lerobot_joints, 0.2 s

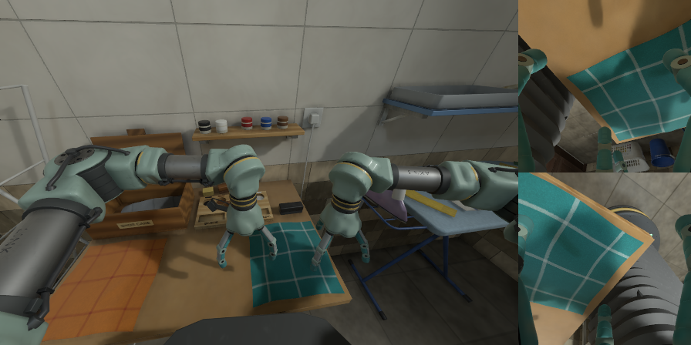R joints 100 50 -98 124 -114 107 33, 388 -226 91, -9 -1 -100, -99 -9 9, 142, tips 0 -82 147, 71 41 147, -71 41 147. L joints 98 17 -90 111 -113 107 65, 391 11 114, -7 0 -100, 99 9 -7, 124, tips 0 70 147, 61 -35 147, -61 -35 146. Torso joints 297. Base. Head -3 33. Camera 115 -7 532, 83 -5 -55, -6 -100 0
{"right_j1.pos": 100.3, "right_j2.pos": 50.3, "right_j3.pos": -97.9, "right_j4.pos": 123.7, "right_j5.pos": -114.2, "right_j6.pos": 107.3, "right_j7.pos": 33.3, "right_grip.pos": 100, "right_thumb_x.pos": 0.0, "right_thumb_y.pos": -82.1, "right_thumb_z.pos": 146.7, "right_index_x.pos": 71.0, "right_index_y.pos": 40.7, "right_index_z.pos": 146.7, "right_middle_x.pos": -71.4, "right_middle_y.pos": 40.9, "right_middle_z.pos": 147.0, "left_j1.pos": 98.0, "left_j2.pos": 16.7, "left_j3.pos": -90.2, "left_j4.pos": 111.2, "left_j5.pos": -112.5, "left_j6.pos": 107.4, "left_j7.pos": 65.4, "left_grip.pos": 87, "left_thumb_x.pos": 0.0, "left_thumb_y.pos": 70.5, "left_thumb_z.pos": 146.6, "left_index_x.pos": 60.6, "left_index_y.pos": -35.0, "left_index_z.pos": 146.7, "left_middle_x.pos": -60.5, "left_middle_y.pos": -34.9, "left_middle_z.pos": 146.5, "t1.pos": 296.9, "forward.pos": 0.0, "left.pos": 0.0, "turn_left.pos": 0.0, "pan.pos": -3.3, "tilt.pos": 33.2}

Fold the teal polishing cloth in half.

{"right_j1.pos": 98.4, "right_j2.pos": 50.2, "right_j3.pos": -98.5, "right_j4.pos": 123.6, "right_j5.pos": -115.2, "right_j6.pos": 106.0, "right_j7.pos": 33.9, "right_grip.pos": 100, "right_thumb_x.pos": 0.0, "right_thumb_y.pos": -81.6, "right_thumb_z.pos": 146.8, "right_index_x.pos": 71.0, "right_index_y.pos": 40.5, "right_index_z.pos": 146.8, "right_middle_x.pos": -71.4, "right_middle_y.pos": 40.7, "right_middle_z.pos": 147.1, "left_j1.pos": 94.9, "left_j2.pos": 13.5, "left_j3.pos": -90.8, "left_j4.pos": 110.5, "left_j5.pos": -114.0, "left_j6.pos": 105.8, "left_j7.pos": 68.5, "left_grip.pos": 92, "left_thumb_x.pos": 0.0, "left_thumb_y.pos": 71.5, "left_thumb_z.pos": 146.6, "left_index_x.pos": 62.6, "left_index_y.pos": -36.0, "left_index_z.pos": 146.7, "left_middle_x.pos": -62.5, "left_middle_y.pos": -35.9, "left_middle_z.pos": 146.4, "t1.pos": 296.9, "forward.pos": -0.1, "left.pos": -0.1, "turn_left.pos": 0.0, "pan.pos": -3.3, "tilt.pos": 33.2}
